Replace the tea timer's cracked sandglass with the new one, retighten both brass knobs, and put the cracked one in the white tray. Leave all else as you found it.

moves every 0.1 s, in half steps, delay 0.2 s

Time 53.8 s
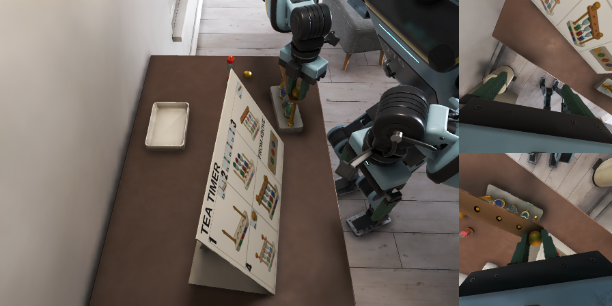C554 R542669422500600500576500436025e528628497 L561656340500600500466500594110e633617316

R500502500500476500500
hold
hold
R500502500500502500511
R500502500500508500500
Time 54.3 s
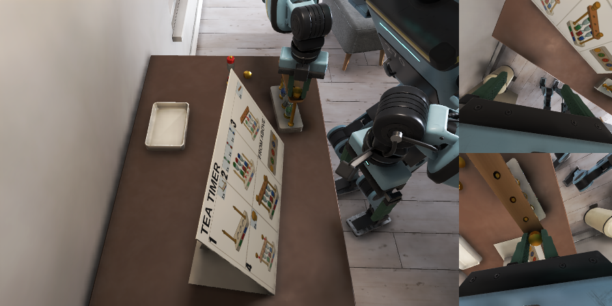C554 R542669422500600500598500480025e528630497 L561656340500600500466500594110e633616316

R500502500500546500500
R500500500500588500500
R500498500500608500500
R500498500500610500500e502482500
R500500500500610500500
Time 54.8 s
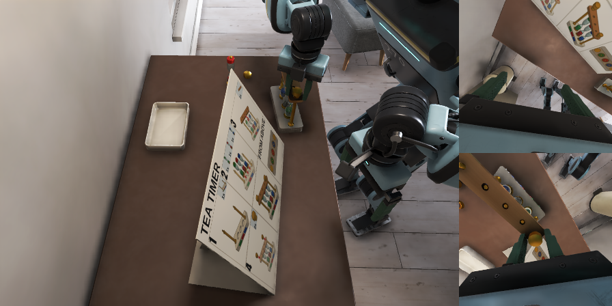C554 R542669422500600500586500449036e528629497 L561656339500600500466500594110e633616316

R500500500500610500500
R500500500500610500500
R500500500500610500500
R500500500500610500500e504480503
R500500500500610502500
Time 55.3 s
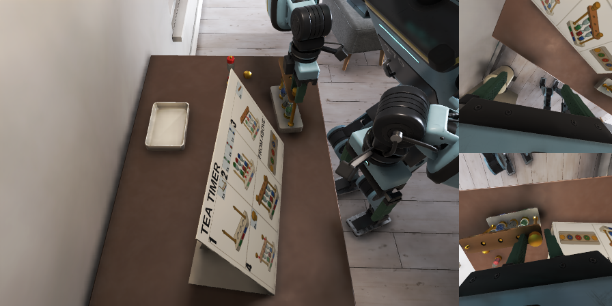C554 R542669422500600500502500400036e528626497 L561656340500600500466500594110e633617316

R500500500500610502500
R500498500500610500500
R500500502500610500500
R500500500500610500500e503482504
R500500500500610500500
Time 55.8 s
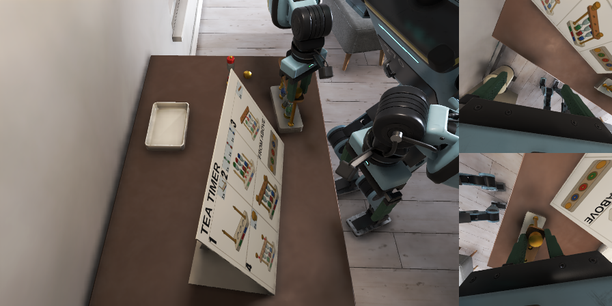C554 R542669422500600500422500438036e529622498 L561656340500600500466500594110e633617316

R500500500500610500500
R500500500500610502500e506480503
R500500500500610502500
R500500500500610500500
R500500500500610500500e508476501
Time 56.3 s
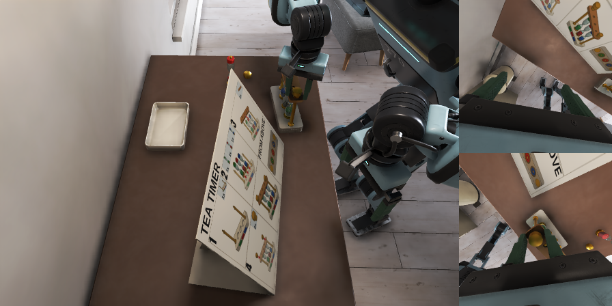C554 R542669422500600500406500534036e530617498 L561656340500600500466500594110e633617316

R500500500500610500500
R500500500500610500500
R500500500500610500500
R500498500500610500500e512470498
R500498500500610500500
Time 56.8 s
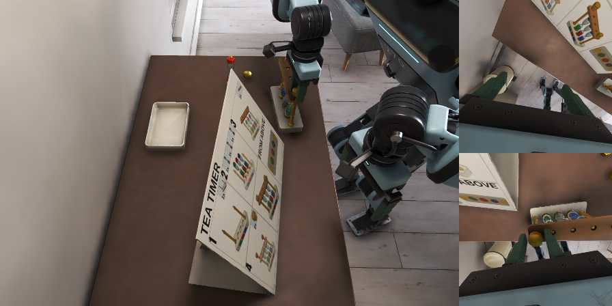C554 R542669422500600500490500600036e532611499 L561656339500600500466500594110e633617316

R500500500500602502500
R500502500500564500500
R500498500500524500480
hold
R500500500500492500500
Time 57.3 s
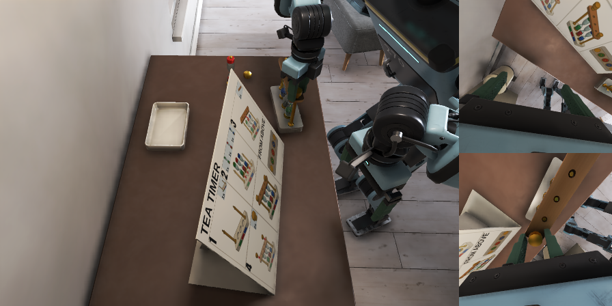C554 R542669422500600500571500571036e535605499 L561656340500600500466500594110e633617316

R500500500500454500500
R500500500500412500500
R500500500500392500500
R500500500500390500500
R500500500500390500500e492520499
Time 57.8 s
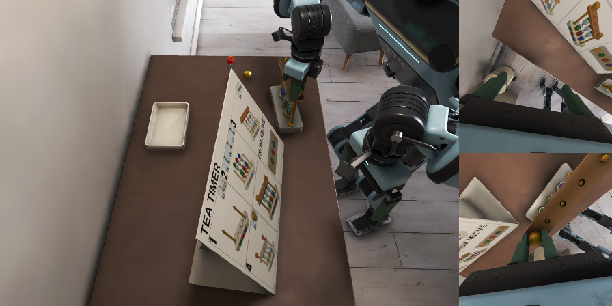C554 R542669422500600500546500589025e534607499 L561656339500600500466500594110e633617316

R500500500500390500500
R500500500500390500500
R500500500502390500500
R500500500502390500500
R500500500500390500500e496514497
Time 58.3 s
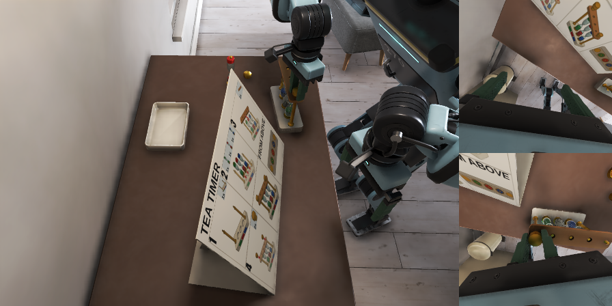C554 R542669422500600499448500586025e531614499 L561656339500600500466500594110e633617316

R500500500500390500500
R500502500500390500500
R500502500500390500500
R500502500500390500500
R500502500500390500500
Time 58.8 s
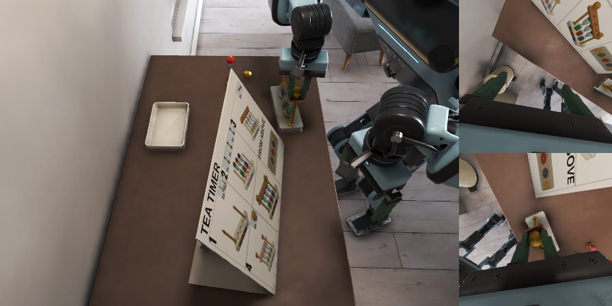C554 R542669422500600500400500501025e530619498 L561656339500600500466500594110e633617316

R500502500500390500500
R500502500502390500500e499510496
R500502500502390500500
R500502500500390498500
R500502500500390498500
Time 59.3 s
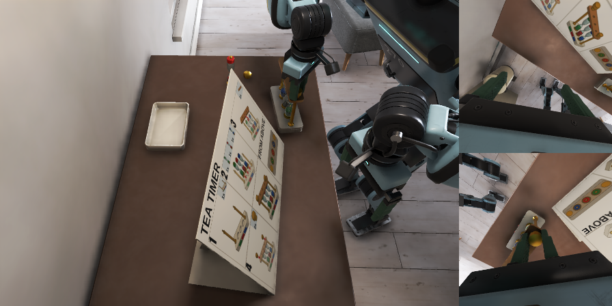C554 R542669422500600500447500415025e529624498 L561656340500600500466500594110e633617316

R500502500502390498500
R500502500502390500500e498510498
R500502500500390500500 Le500500500
R500502500500390500500
R500502500500390500500
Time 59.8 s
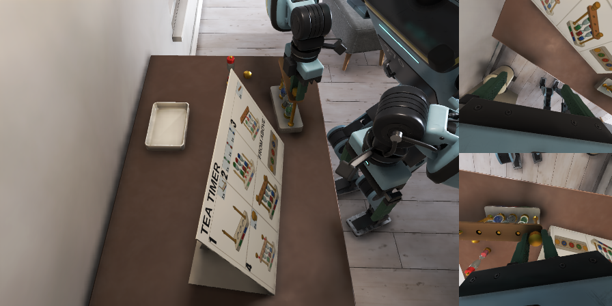C554 R542669422500600500544500410025e528627497 L561656340500600500466500594110e633617316

R500502500500398500500
R500502500500436500500
R500502500500476500500
hold
hold
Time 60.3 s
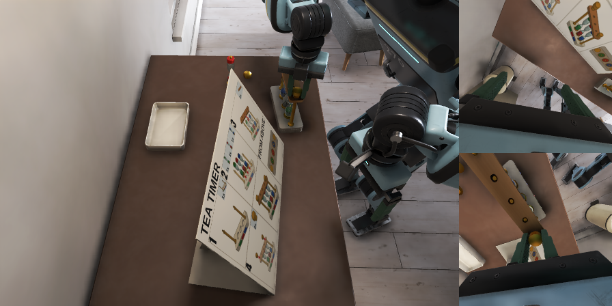C554 R542669422500600500597500477025e528630497 L561656339500600500466500594110e633617316

R500502500502500500511
R500502500500508500500
R500502500500546500500
R500500500500586500500
R500500500500606500500
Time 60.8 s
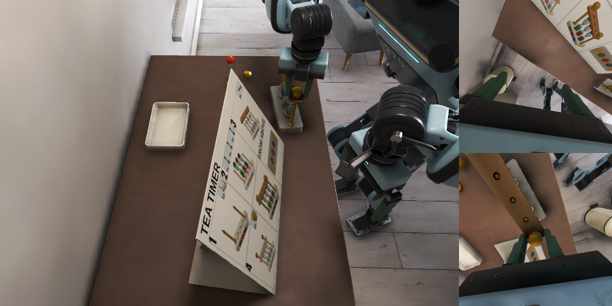C554 R542669422500600500597500477036e528630496 L561656339500600500466500594110e633617316

R500500500500610500500e501484504
R500498500500610500500
R500498500500610500500
R500500500500610500500
R500500500500610500500
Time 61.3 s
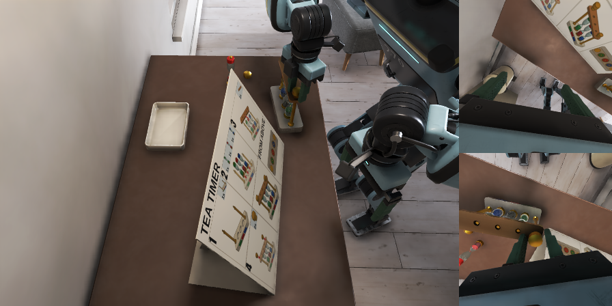C554 R542669422500600500541500409036e528627497 L561656340500600500466500594110e633617316

R500500500500610502500e504480503
R500500500500610502500
R500500500500610500500
R500500500500610500500
R500500500500610500500
